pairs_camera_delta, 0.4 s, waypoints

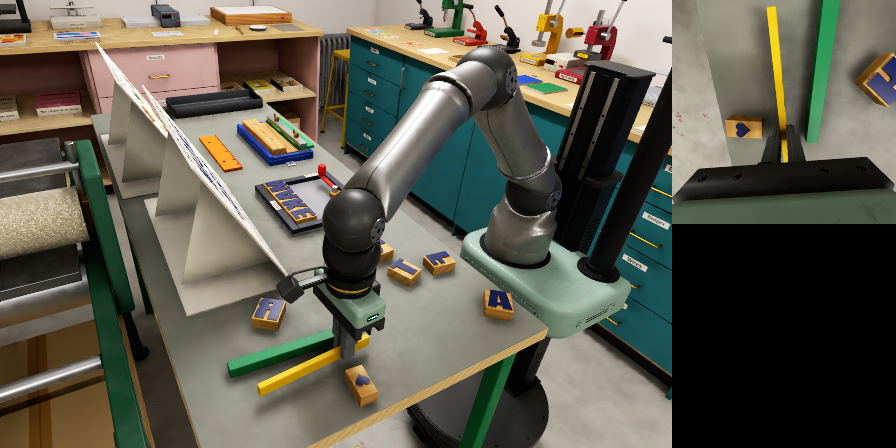R 12 182 687, -4 84 54, -54 -48 69, 8. Base. Camera 556, 5 -84 -54

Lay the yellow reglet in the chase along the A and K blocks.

position x=+27 y=-78 z=+30 rotation rx=-0.7 ry=+10.7 rz=+7.0 grip=-8 | base forward=+0 left=+0 turn_left=+0.0
